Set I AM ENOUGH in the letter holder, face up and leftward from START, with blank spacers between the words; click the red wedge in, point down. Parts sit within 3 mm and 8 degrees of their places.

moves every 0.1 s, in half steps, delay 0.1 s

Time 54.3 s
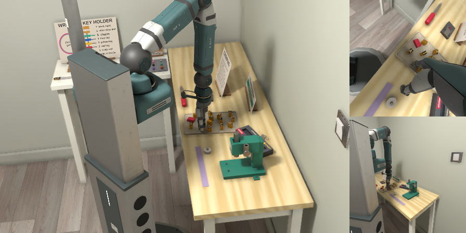C536 R514807649506580440491560579085t515537624i523623616m504650606e516660656

R551498515500406500500
R548500525500404500500
R545500535500402500500
R536500541500402500500t500499500
R530500545500404500500
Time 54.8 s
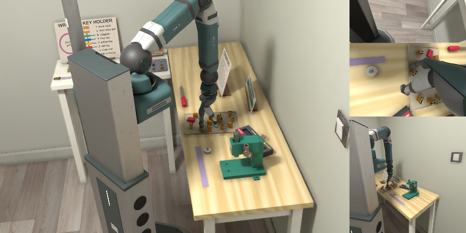C536 R528807657550580466434560544084t515537624i523623616m504650606e515660657

R521500549501404498500
R513500554501404498500
R503500552500408500500
R497500546500418500500t500501500
R493500537500432500500
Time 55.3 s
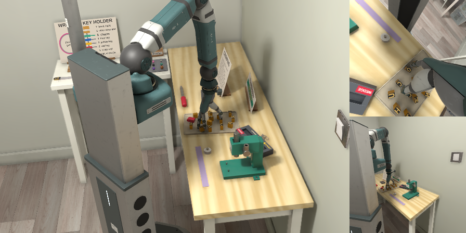C536 R531807672558580514422560481085t515537624i523623616m504650606e511661662

R490500529500446500500
R492500518500464500500
R494498510500478500500t500499500
R497498505500490500500
hold
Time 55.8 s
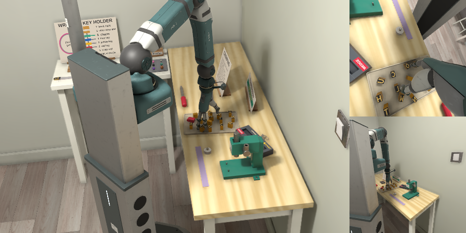C536 R529807677551580531432560458085t515537624i523623616m504650606e509661664

hold
hold
R506498490500518500500t500501500
R508494482500534500500
R506486485500528500500
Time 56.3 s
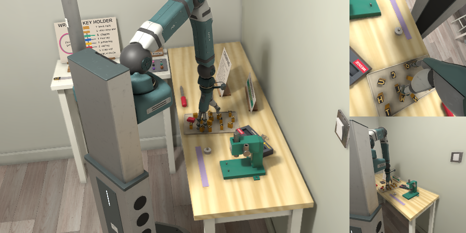C536 R530807675555580525427560467084t515537624i523623616m504650606e510660663

R501478494
R492472502
R480470511500496500500t500499500
R453478526500490500500
R431490537500486500500
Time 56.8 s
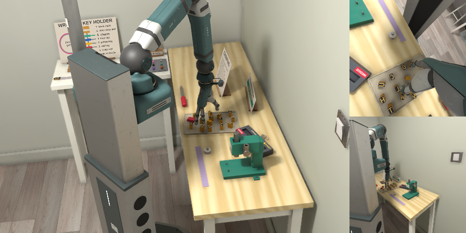C536 R526800677555580524427560468085t515537624i523623616m504650606e505654663

R431496537500486500500
R442500529500488500500
R468500516t500501500
hold
hold
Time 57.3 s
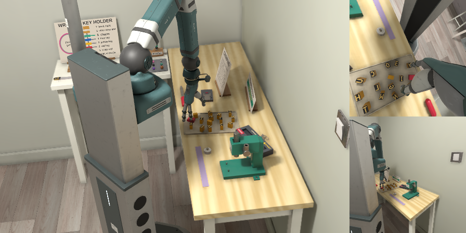C536 R514800683553580528429560462084t515537624i523623616m504650606e496654669

hold
hold
R513506498t500499500
R524512498500498500500
R523520497
R512522500
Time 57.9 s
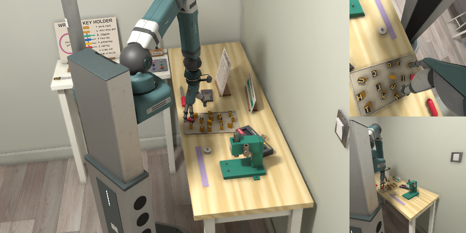C536 R517802683553580528430560462085t515537624i523623616m504650606e499656669

R503524499
R501522498500502500500t500501500
R502516492500512500500
R506508485500528500500
R509504473500548500500
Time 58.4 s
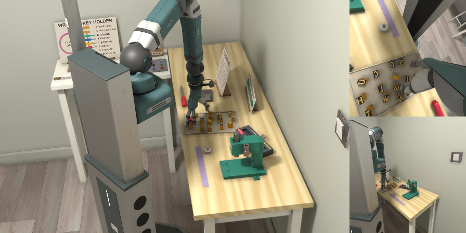C536 R518807682554580525428560466084t515537624i523623616m504650606e501660670

R509502464500564500500
R505500459500572500500t500499500
R500500459500572500500
R498500467500558500500
R497500477500538500500
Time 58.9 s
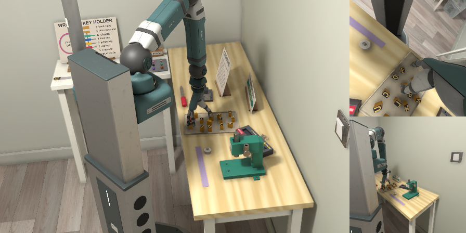C536 R520807671559580491421560512085t515537624i523623616m504650606e505660667

R497500489500520500500
Rt500501500
hold
hold
R503496511500480500500
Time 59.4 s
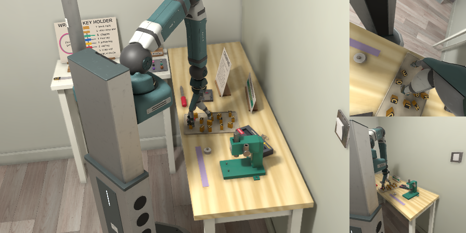C536 R519807668558580483423560522084t515537624i523623616m504650606e506660666

R505492519500464500500
R503484515500472500500t500499500
R502478505
R508470502500506500500
R517470503500518500500
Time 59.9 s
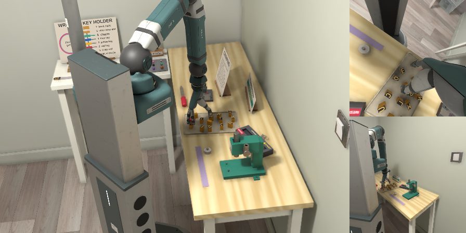C536 R520804671560580493420560508085t515537624i523623616m504650606e504656665

R536480509500538500500
R556492515500558500500t500501500
R565498519500568500500
R563500522500566500500
R548500520500554500500
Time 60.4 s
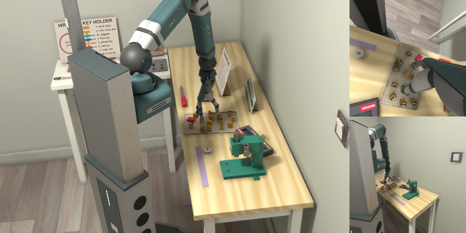C536 R532800674551580468432560542084t515537624i523623616m504650606e509657662

R532500516500538500500
R517500507500520500500t500499500
hold
hold
hold
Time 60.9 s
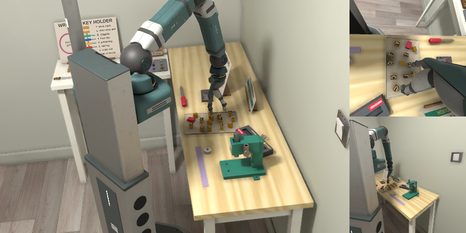C536 R537800676542580457444560556085t515537624i523623616m504650606e511659661

hold
R502504488t500501500
R504510477
R503518479
R501524489
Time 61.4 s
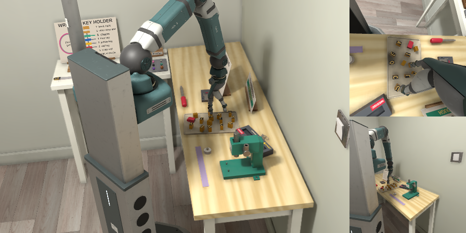C536 R538801673542580457443560556084t515537624i523623616m504650606e512660660

R500526496
R498522499t500499500
R498514499501506498500
R494510494501512498500
R490506490500524500500
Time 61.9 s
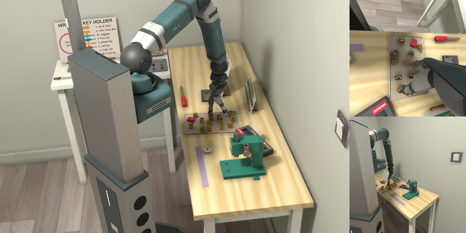C536 R538807672541580456445560558085t515537624i523623616m504650606e514664661

R484502488500536500500
R476500486500550500500t500501500
R468498484500560500500
R460500486500574500500
R452500491500584500500
